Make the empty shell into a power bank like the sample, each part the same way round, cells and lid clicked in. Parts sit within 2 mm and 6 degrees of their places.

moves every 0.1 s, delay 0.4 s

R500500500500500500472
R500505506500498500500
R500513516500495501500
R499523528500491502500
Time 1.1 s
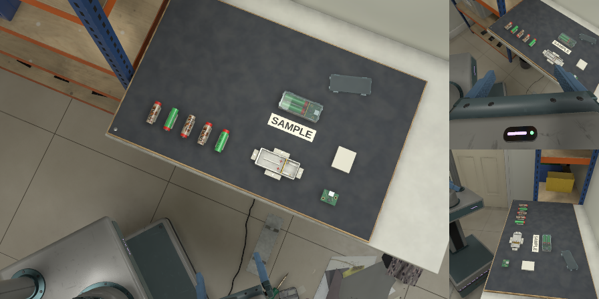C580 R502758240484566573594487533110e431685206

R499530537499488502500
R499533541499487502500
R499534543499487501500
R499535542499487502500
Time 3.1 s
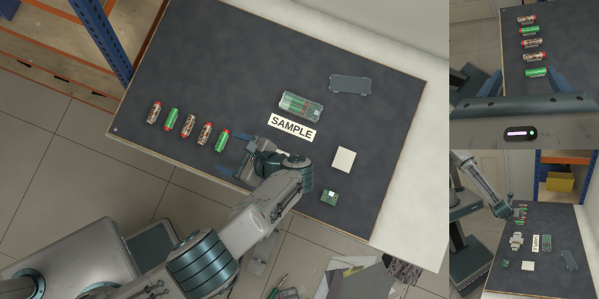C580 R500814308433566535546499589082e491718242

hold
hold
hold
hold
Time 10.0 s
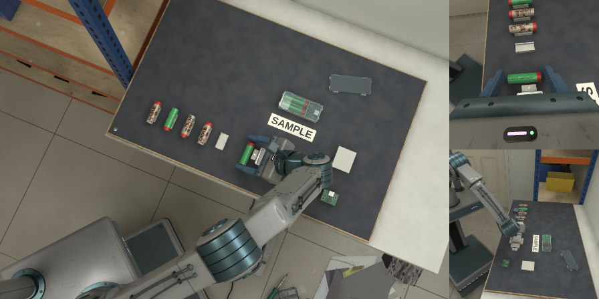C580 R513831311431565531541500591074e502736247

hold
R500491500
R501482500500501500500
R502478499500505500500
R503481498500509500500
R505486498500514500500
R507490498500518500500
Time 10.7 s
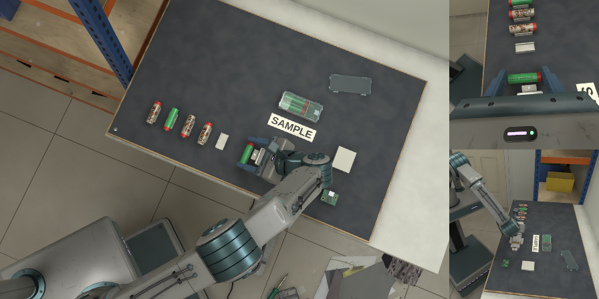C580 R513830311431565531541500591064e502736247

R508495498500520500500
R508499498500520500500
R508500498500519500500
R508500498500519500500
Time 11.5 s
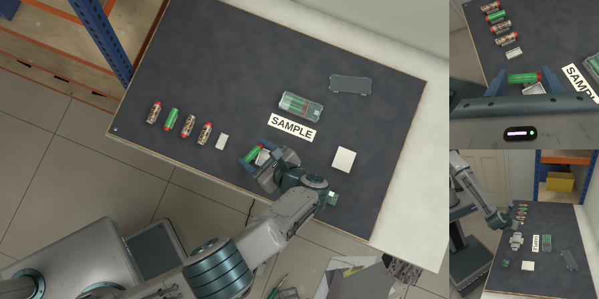C580 R517821310448565555573500569064e497722238

R508499497500519500500
R508500497500519500500
R507500498500519500500
R507500498500520500500
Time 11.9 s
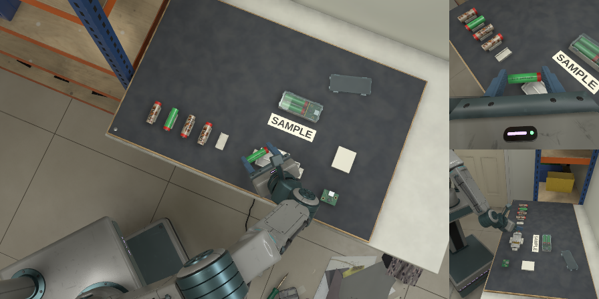C580 R520821309465565567589500547064e495717233

R508500497500520499500
R508499497500519499500
R508500497500519500500
R507501497500519501500
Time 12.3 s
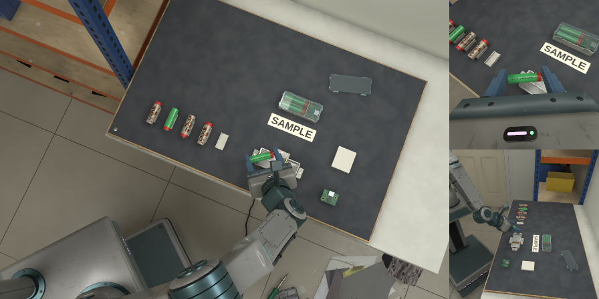C580 R523821308484565574598500521064e492713229

R506502497500518500500
R506502498499517500500
R505502498499514500500
R505502498500512500500
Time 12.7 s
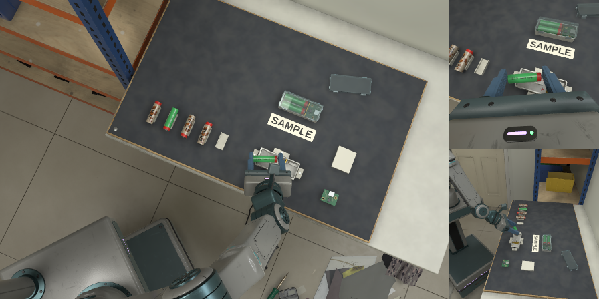C580 R527821307505565576600500494064e490710226

R504501498500509500500
R503501498500507500500
R502501499500505500500
hold
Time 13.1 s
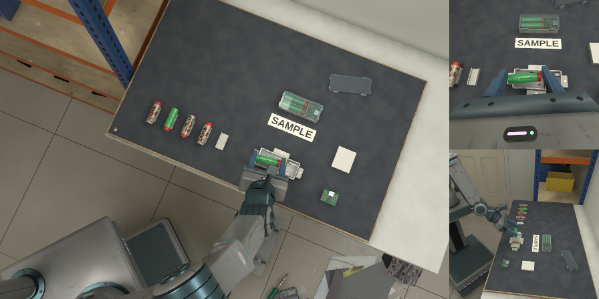C580 R529822307520565573596500473064e486708229

hold
hold
R504506507
R508511513500501500500
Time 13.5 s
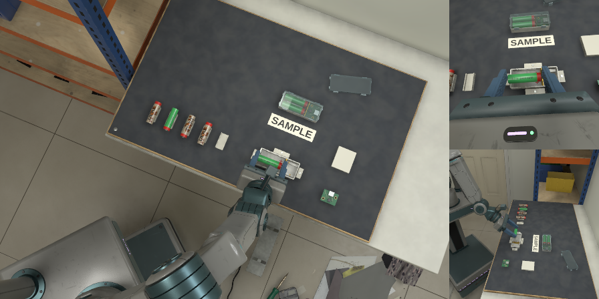C580 R530822306529565570593500462064e484707233

R508512512
R505507507
R502505502
R500507501
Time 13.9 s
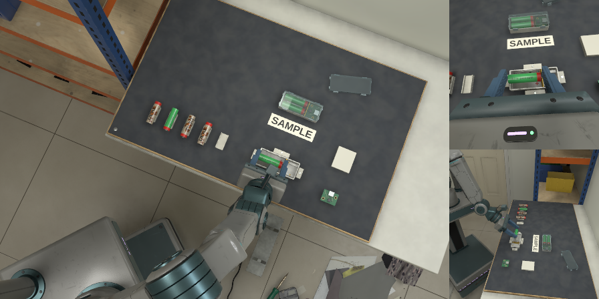C580 R531823306530565570592500461064e484708234

R500509500
R500508500
R500510500500500500500
R500511500
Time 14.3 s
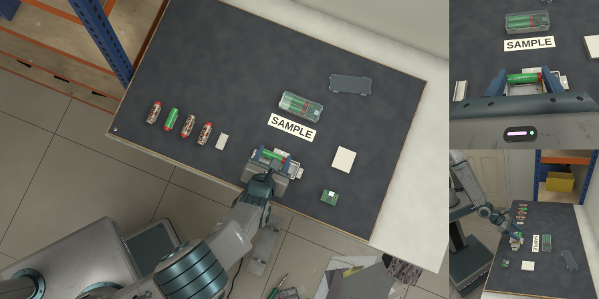C580 R533827310530565569592500460064e487712237

R500509500
hold
hold
R500504500
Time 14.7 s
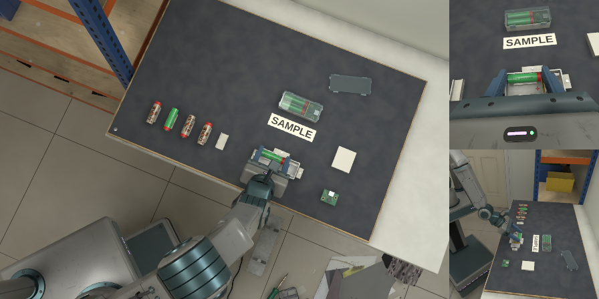C580 R533830310530565570592500460064e488713239

R500501500
R500500500
R500499500499500500510
hold
hold
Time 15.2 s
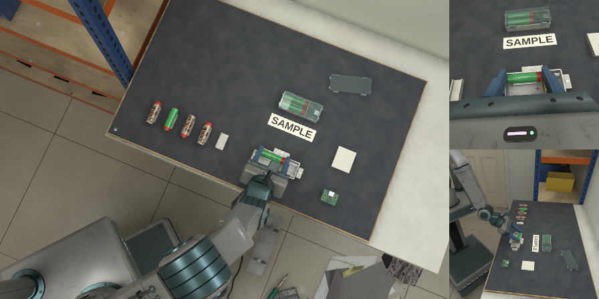C580 R533830310531564570592500460064e488714239

hold
R500499500
R500495500
R501491498501500500500
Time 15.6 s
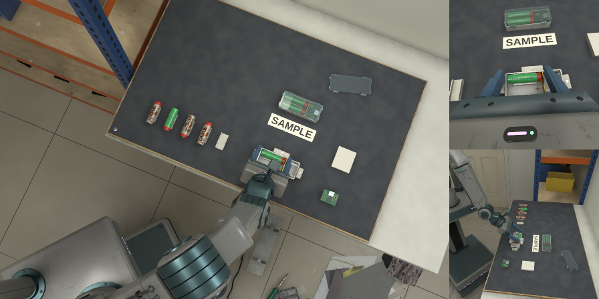C580 R533830310531565569592499460074e488713239

R502486488503500499500
R505484476506500498476
R510485464508500497500
R515488458509500497500
R522493459507500497500
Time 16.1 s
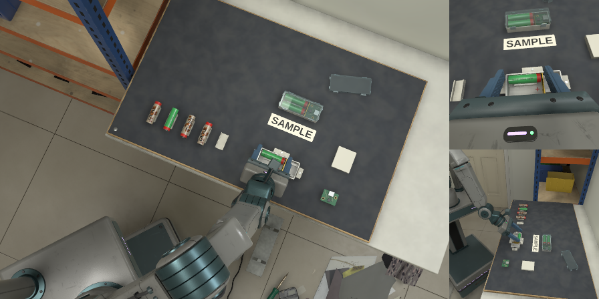C580 R533828310530565570592499460074e487712238

R528497463
R538501470500500500500
R545504475497500502500
R547506482495500503500
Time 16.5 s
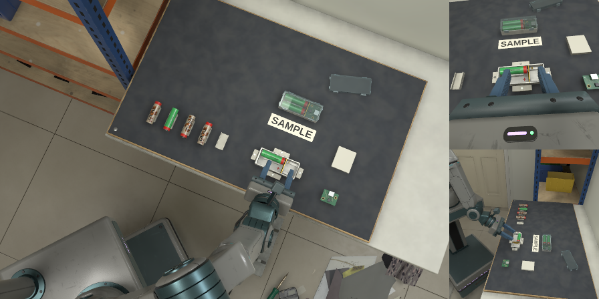C580 R537822298533557575592500460050e488709229

R544507487493500503500
R535506492494500502500
R527505494495500501500
R516504497497500501500
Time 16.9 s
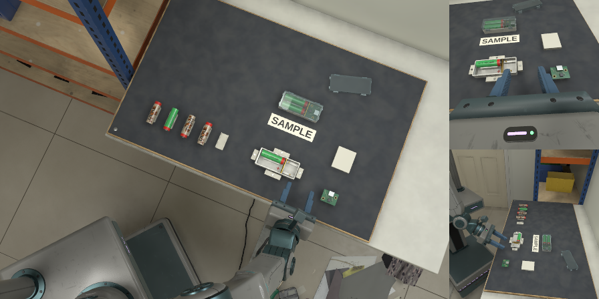C580 R548822286533555577592500460050e493712220

R510502499
hold
R501501499
hold
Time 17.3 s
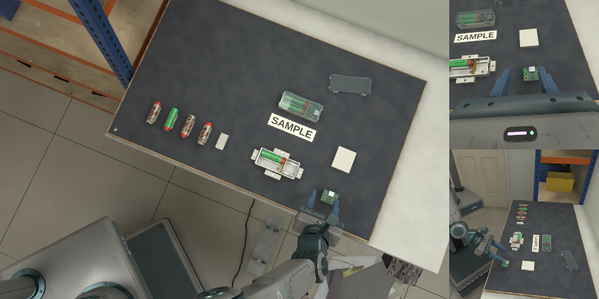C580 R565825280530563572592500461050e498717219

R500500500
hold
R502502504499500500487
R505507509
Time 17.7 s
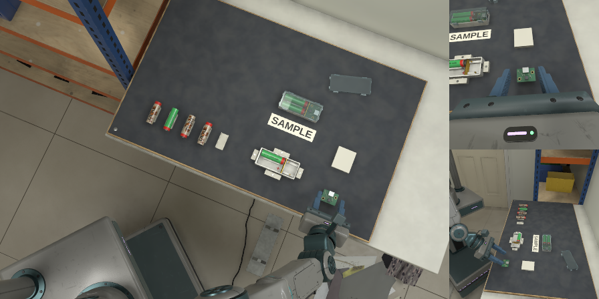C580 R568825280530564571592500461050e499719219

R507511513500500500478
R507512512500500500500
R504510508
R502507504
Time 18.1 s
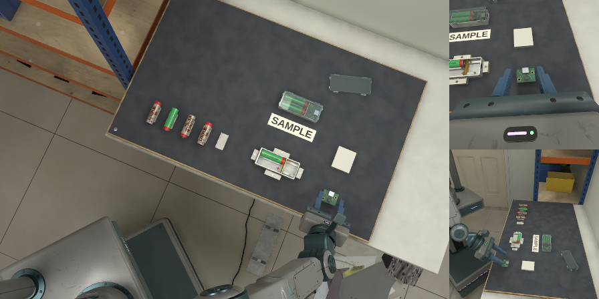C580 R568826281530564571592500461037e500719219

R501505501
hold
hold
R500499500500500500486
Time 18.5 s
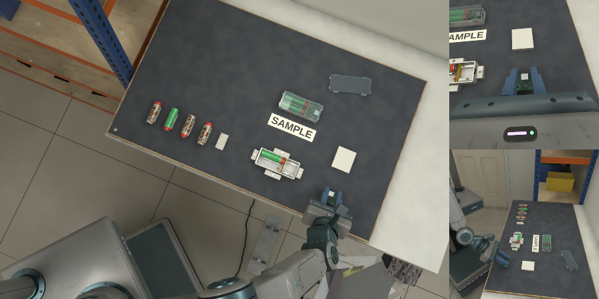C580 R571830285530564571592500461023e503723222

hold
hold
hold
hold
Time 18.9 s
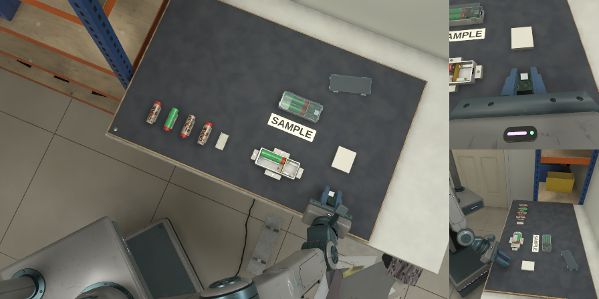C580 R571831285530564571592500461023e503724222

R500500500500500500495
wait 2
R500495500
R499489500500501500500
R497483502500505500500
R493481504500510500500
R490482507500514500500
R487486508500517500500
